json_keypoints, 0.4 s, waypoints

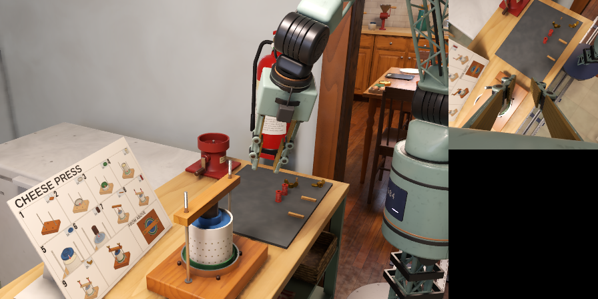R 681 289 1138, 9 -34 -94, -98 16 -15, 42. Base. Camera 938 1283 1582, -14 -92 -38, -99 15 1
{"arm": {"points": [669.8, 329.8, 1250.5, 711.0, 283.8, 1143.0, 650.3, 293.6, 1133.5]}, "base": [0.0, 0.0, 0.000]}

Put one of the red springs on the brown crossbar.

{"arm": {"points": [611.5, 287.7, 1179.1, 662.7, 232.4, 1080.7, 601.5, 226.6, 1071.8]}, "base": [0.0, 0.1, 0.000]}
